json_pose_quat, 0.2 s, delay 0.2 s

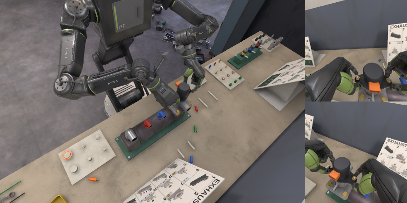R 521 -44 209, -7 43 -90, 99 12 -2, 7, tips 13 32 124, 15 63 125, 6 44 63, -10 42 56, -22 41 52. L 519 58 212, 20 -39 -90, -90 -44 -1, 12, tips 15 -28 124, 15 -66 126, 7 -44 73, -10 -40 66, -22 -39 59. Base. Camera 769 -378 821, -40 35 -85, 58 81 6
{"right": {"position": [0.521, -0.044, 0.209], "rotation": [0.173, -0.647, -0.729, -0.141], "gripper": 0.007, "thumb": [0.013, 0.032, 0.124], "index": [0.015, 0.063, 0.125], "middle": [0.006, 0.044, 0.063], "ring": [-0.010, 0.042, 0.056], "little": [-0.022, 0.041, 0.052]}, "left": {"position": [0.519, 0.058, 0.212], "rotation": [0.117, 0.826, -0.516, 0.193], "gripper": 0.012, "thumb": [0.015, -0.028, 0.124], "index": [0.015, -0.066, 0.126], "middle": [0.007, -0.044, 0.073], "ring": [-0.010, -0.040, 0.066], "little": [-0.022, -0.039, 0.059]}, "base": [0.000, 0.000, 0.000]}

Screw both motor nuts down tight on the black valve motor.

{"right": {"position": [0.522, -0.042, 0.211], "rotation": [0.186, -0.570, -0.789, -0.132], "gripper": 0.005, "thumb": [0.013, 0.033, 0.123], "index": [0.016, 0.061, 0.124], "middle": [0.006, 0.044, 0.064]}, "left": {"position": [0.518, 0.059, 0.213], "rotation": [0.100, 0.865, -0.450, 0.200], "gripper": 0.013, "thumb": [0.015, -0.028, 0.125], "middle": [0.007, -0.044, 0.074], "little": [-0.021, -0.039, 0.060]}}
